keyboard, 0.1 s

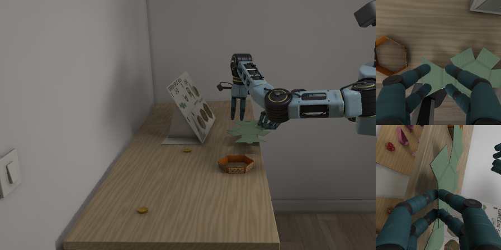R 306 560 1783, -80 47 -36, -43 -88 -19, 0, tips 19 -6 130, 19 5 131, -19 5 131, -19 -6 131. L 177 470 1651, -10 99 2, 11 -1 99, 22, tips 19 18 131, 19 -20 132, -19 -19 131, -19 20 131. Base. Camera 633, -2 29 96, 100 6 0

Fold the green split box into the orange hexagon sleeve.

R> a5 r3 s15 L> a5 r2 s21 l1 x3 thumb 0 3 1 index 0 -3 1 middle 0 -3 1 ring 0 2 1
